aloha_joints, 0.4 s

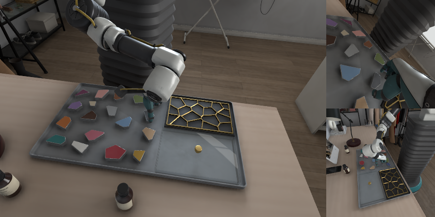R joints 2 42 81 70 -108 -127, 267 -436 41, 0 -1 -100, -56 83 -1, 39, tips 15 10 125, 15 84 125, 6 44 74, -10 40 66, -22 39 60. Torso joints 429. Base. Camera 488 -883 544, -25 67 -70, 92 40 5
[0.040, 0.730, 1.405, 1.226, -1.893, -2.218, 0.40, 0.015, 0.010, 0.125, 0.015, 0.084, 0.125, 0.006, 0.044, 0.074, -0.010, 0.040, 0.066, -0.022, 0.039, 0.060, 0.429, 0.000, 0.000, 0.000]

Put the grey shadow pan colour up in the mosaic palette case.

[0.066, 0.698, 1.346, 1.185, -1.895, -2.258, 0.40, 0.015, 0.010, 0.124, 0.015, 0.084, 0.125, 0.006, 0.044, 0.074, -0.010, 0.040, 0.066, -0.021, 0.039, 0.060, 0.429, 0.000, 0.000, 0.000]
